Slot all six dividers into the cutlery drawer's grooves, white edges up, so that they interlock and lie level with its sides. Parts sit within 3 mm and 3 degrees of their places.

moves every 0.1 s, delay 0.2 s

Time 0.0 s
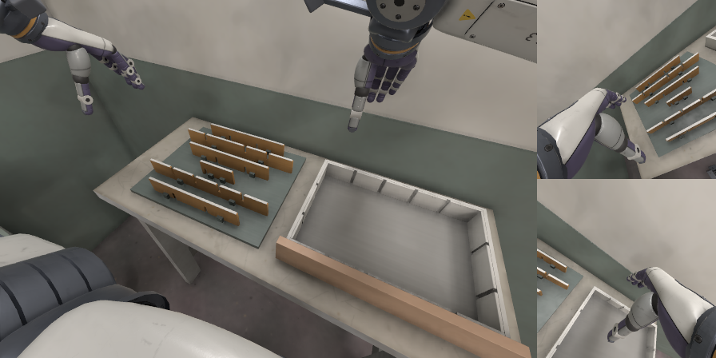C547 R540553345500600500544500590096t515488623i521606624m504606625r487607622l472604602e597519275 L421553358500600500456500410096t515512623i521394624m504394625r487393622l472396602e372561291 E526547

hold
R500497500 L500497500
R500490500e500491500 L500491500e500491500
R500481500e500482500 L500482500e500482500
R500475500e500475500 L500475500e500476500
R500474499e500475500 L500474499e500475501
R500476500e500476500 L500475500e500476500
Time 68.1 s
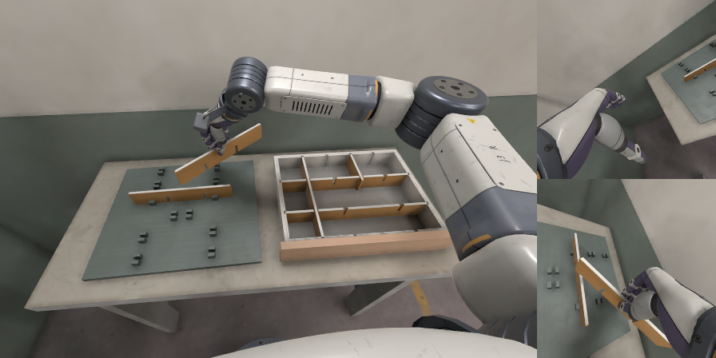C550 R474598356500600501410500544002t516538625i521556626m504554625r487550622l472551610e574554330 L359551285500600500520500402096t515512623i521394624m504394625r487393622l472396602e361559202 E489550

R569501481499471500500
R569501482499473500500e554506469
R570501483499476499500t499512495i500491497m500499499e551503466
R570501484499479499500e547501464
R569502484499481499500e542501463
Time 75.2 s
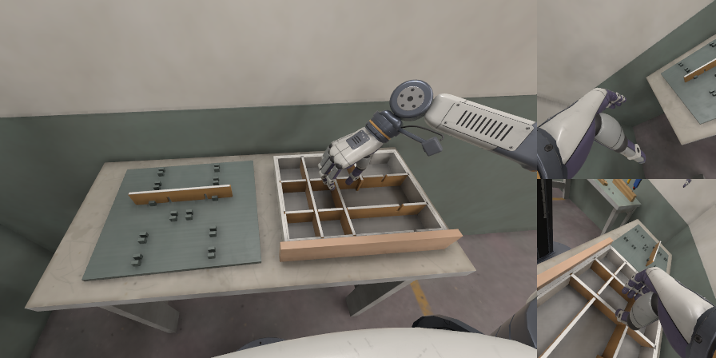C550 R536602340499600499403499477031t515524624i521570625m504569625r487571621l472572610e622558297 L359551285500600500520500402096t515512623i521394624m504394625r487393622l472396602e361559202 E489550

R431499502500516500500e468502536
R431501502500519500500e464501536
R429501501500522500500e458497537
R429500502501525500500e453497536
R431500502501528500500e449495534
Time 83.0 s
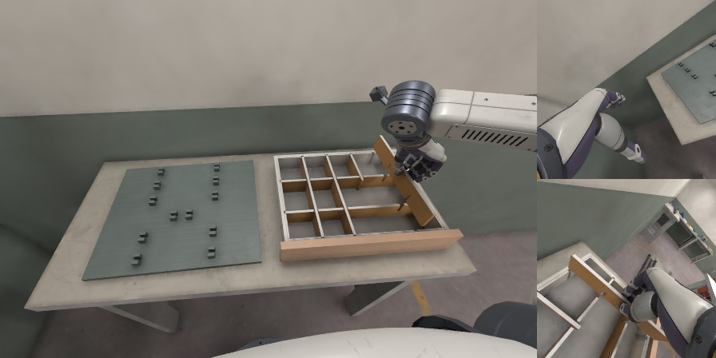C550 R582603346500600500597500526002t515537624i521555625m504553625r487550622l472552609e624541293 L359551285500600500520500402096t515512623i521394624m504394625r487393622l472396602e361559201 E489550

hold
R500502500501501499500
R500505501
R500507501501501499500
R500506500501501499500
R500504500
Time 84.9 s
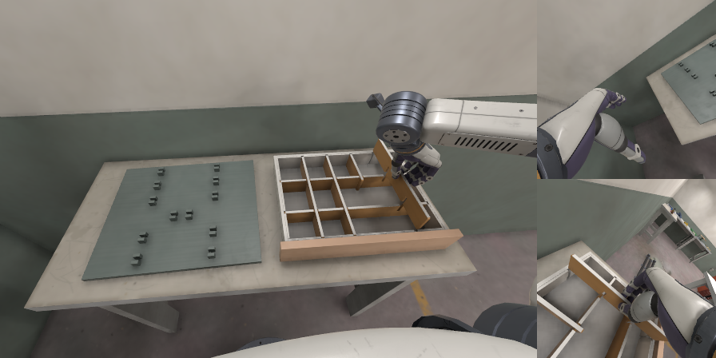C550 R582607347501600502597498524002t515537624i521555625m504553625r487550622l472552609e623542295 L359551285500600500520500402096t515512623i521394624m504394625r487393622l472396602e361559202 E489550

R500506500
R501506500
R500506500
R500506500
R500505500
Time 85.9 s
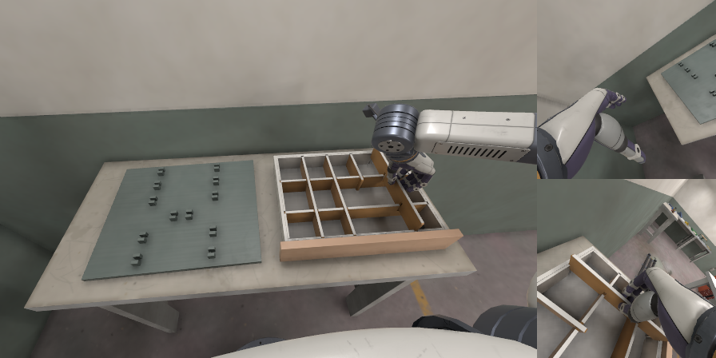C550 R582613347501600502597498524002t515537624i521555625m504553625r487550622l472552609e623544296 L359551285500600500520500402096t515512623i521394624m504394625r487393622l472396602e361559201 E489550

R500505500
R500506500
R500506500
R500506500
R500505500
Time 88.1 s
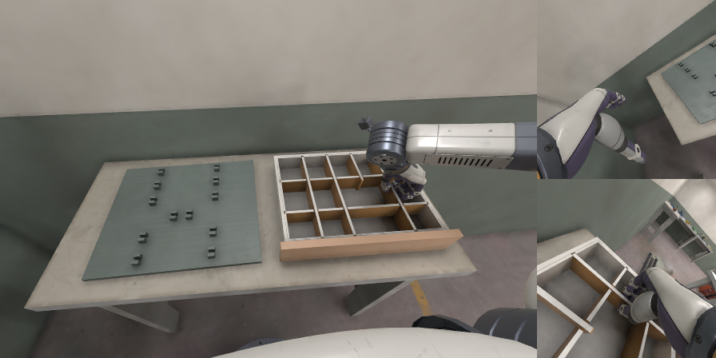C550 R582620347502600502597498524011t515532624i521559625m504558624r487556622l472557609e622545298 L359551285500600500520500402096t515512623i521394624m504394625r487393622l472396602e361559201 E489550

R500463498r500508500l500508500
R501454492m500502500
R501454485499500500500e510491484
R501463480499500501500l501501500e510493483
R502475479
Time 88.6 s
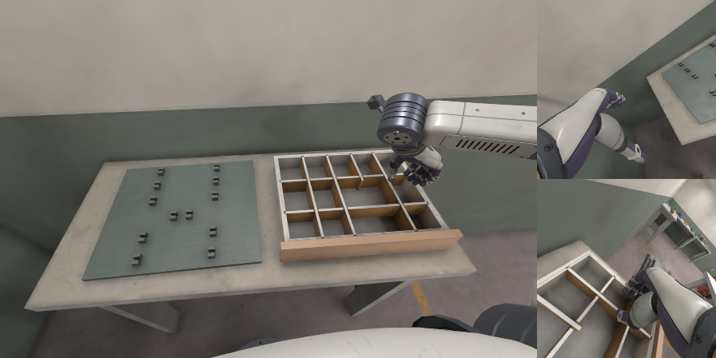C550 R582602344501600501597498524031t515523624i521570625m504569625r487570622l472572609e625542292 L359551285500600500520500402096t515512623i521394624m504394625r487393622l472396602e361559201 E489550

R502487484
R501494491499500500500
R500498496
R500499498
hold
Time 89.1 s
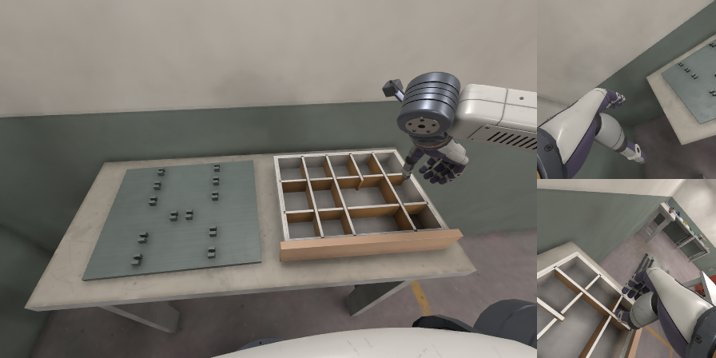C550 R582595337500600500597500524032t515523624i521570625m504569625r487570622l473572609e628542288 L359551285500600500520500402096t515512623i521394624m504394625r487393622l472396602e361559201 E489550

hold
hold
hold
hold
hold
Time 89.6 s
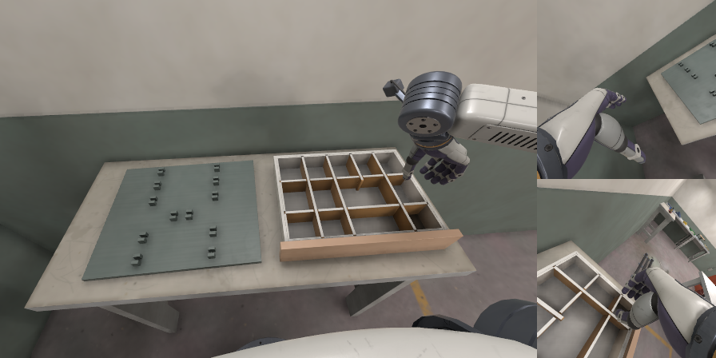C550 R582594337500600500597500524032t515523624i521570625m504569625r487570622l473572609e628542287 L359551285500600500520500402096t515512623i521394624m504394625r487393622l472396602e361559201 E489550

hold
hold
hold
hold
hold
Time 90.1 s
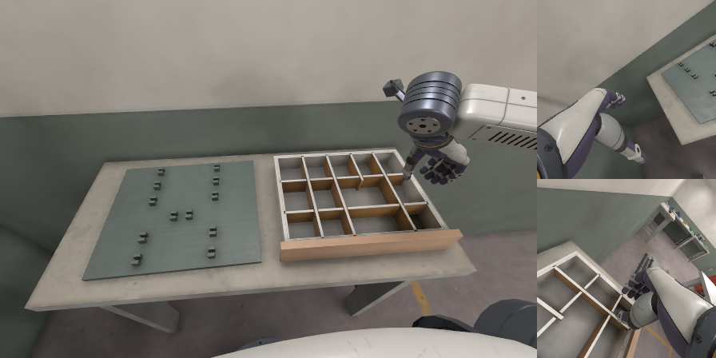C550 R582594337500600500597500524032t515523624i521570625m504569625r487570622l473572609e628542288 L359551285500600500520500402096t515512623i521394624m504394625r487393622l472396602e361559201 E489550

done
